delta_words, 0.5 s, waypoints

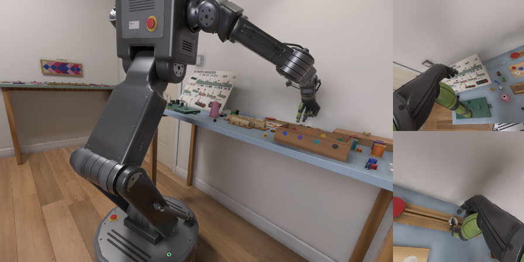R 577 162 933, -7 99 11, 85 0 52, 25, tips 16 19 125, 15 75 126, 6 43 74, -10 40 66, -21 39 59. L 49 -254 1044, 0 100 0, -49 0 -87, 96, tips 15 12 123, 21 -106 124, 4 -106 125, -13 -107 122, -28 -104 102. Base. Camera 1005, 3 28 96, 100 -9 0

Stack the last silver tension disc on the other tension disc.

R left 2 down 20 away 2 tipaway 0 close 1t500500500i500500500m500500500r500500499l500500500 L right 0 B500500500
